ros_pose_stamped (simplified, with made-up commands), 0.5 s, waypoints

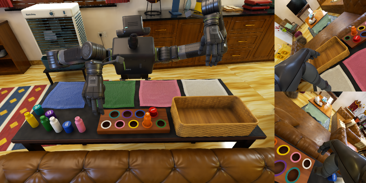R 657 -129 147, 0 0 -100, 100 -1 0, 46, tips 15 16 124, 24 77 126, 6 77 125, -10 40 66, -22 39 60. L 457 342 259, 0 0 -100, -100 1 0, 96, tips 15 12 123, 21 -106 124, 4 -106 125, -13 -107 122, -28 -104 102. Base. Camera 1077 21 572, -77 0 -64, 1 100 -2
right_pose: {position: {x: 0.6565, y: -0.1291, z: 0.1465}, orientation: {x: -0.711, y: -0.703, z: -0.001, w: 0.001}}
right_gripper: {position: 0.0463}
right_thumb: {thumb_x: 0.0147, thumb_y: 0.0161, thumb_z: 0.1245}
right_index: {index_x: 0.0242, index_y: 0.0774, index_z: 0.1256}
right_middle: {middle_x: 0.0058, middle_y: 0.0775, middle_z: 0.1252}
right_ring: {ring_x: -0.0099, ring_y: 0.0399, ring_z: 0.0656}
right_little: {little_x: -0.0216, little_y: 0.0390, little_z: 0.0597}
left_pose: {position: {x: 0.4567, y: 0.3418, z: 0.2586}, orientation: {x: 0.704, y: -0.710, z: 0.000, w: 0.002}}
left_gripper: {position: 0.0960}
left_thumb: {thumb_x: 0.0150, thumb_y: 0.0120, thumb_z: 0.1231}
left_index: {index_x: 0.0211, index_y: -0.1057, index_z: 0.1242}
left_middle: {middle_x: 0.0040, middle_y: -0.1062, middle_z: 0.1253}
left_ring: {ring_x: -0.0125, ring_y: -0.1069, ring_z: 0.1215}
left_little: {little_x: -0.0281, little_y: -0.1044, little_z: 0.1022}
base: {forward: 0.0000, left: 0.0000, turn_left: 0.000}

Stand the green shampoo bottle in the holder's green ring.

right_pose: {position: {x: 0.6524, y: -0.3235, z: 0.1460}, orientation: {x: -0.711, y: -0.703, z: 0.000, w: 0.001}}
right_gripper: {position: 0.0482}
right_thumb: {thumb_x: 0.0148, thumb_y: 0.0153, thumb_z: 0.1245}
right_index: {index_x: 0.0233, index_y: 0.0784, index_z: 0.1256}
right_middle: {middle_x: 0.0058, middle_y: 0.0785, middle_z: 0.1252}
right_ring: {ring_x: -0.0100, ring_y: 0.0399, ring_z: 0.0654}
right_little: {little_x: -0.0211, little_y: 0.0391, little_z: 0.0594}
left_pose: {position: {x: 0.4568, y: 0.3413, z: 0.2587}, orientation: {x: 0.704, y: -0.710, z: -0.001, w: 0.002}}
base: {forward: -0.0001, left: 0.0001, turn_left: 0.000}
